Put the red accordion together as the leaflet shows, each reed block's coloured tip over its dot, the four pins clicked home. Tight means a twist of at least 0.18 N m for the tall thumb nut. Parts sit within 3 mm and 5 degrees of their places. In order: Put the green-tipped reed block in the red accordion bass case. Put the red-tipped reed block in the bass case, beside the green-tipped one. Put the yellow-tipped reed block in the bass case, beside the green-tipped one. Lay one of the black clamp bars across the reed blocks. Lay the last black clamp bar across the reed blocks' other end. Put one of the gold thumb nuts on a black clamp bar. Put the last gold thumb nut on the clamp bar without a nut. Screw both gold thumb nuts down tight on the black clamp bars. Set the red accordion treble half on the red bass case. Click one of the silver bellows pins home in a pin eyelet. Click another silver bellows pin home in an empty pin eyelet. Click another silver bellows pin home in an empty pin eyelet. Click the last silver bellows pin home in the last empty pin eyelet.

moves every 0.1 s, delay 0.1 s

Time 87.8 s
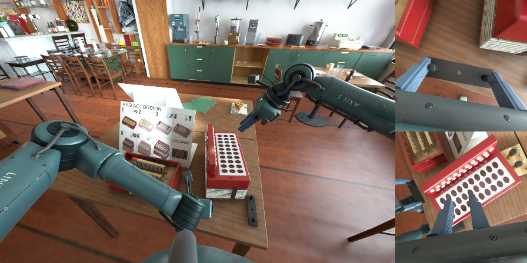C538 R534576355454586520540500592026e610545291 L488631314500588548600500500099e422550305 E496538

L450484507500475500500e467492491
L456487509500478500500e470490491
L460489511500480501500
L460489513500480501500
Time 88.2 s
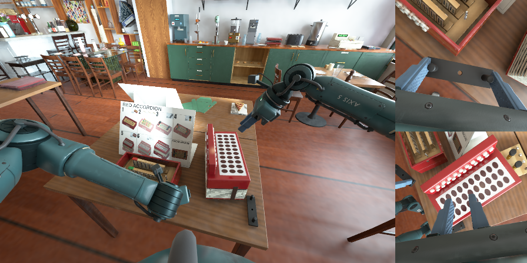C538 R534576355454586520540500592026e610545291 L468625317484588546594500533099e408546301 E496538

L456489518500477500500
L452488524500475500500
L452489529500474500500e477491487
L453490532500474500500e484490490
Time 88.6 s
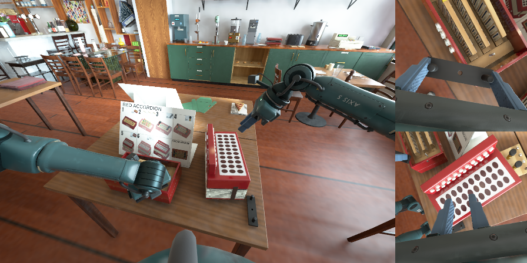C538 R534576355454586520540500592026e610545291 L449620327469588537577500564099e397543295 E496538

L456491535500474500500
L459492538501475500500
L461495540501477500500
L464496541500478500500
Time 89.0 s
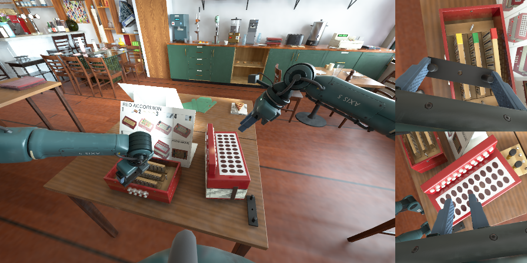C538 R534576355454586520540500592026e610545291 L431617343458588523549500587099e394541293 E496538

L467501540500479500500
L471507536500481501500
L482517523501489501500
L494523509501496500500
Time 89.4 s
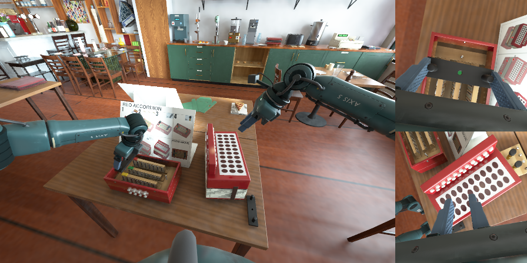C538 R534576355454586520540500592026e610545291 L419620357453588511524501597099e400545296 E496538

L499517501
hold
hold
hold
L492501502
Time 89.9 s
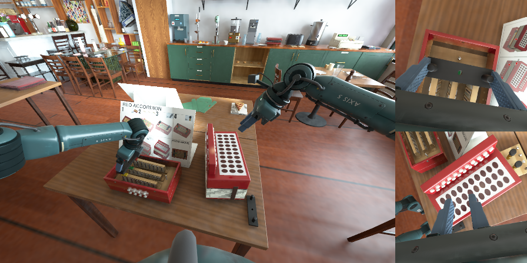C538 R534576355454586520540500592026e610545291 L419624357453588511524500597099e401548297 E496538

L484502503
L481505503
L485508503
L491511502
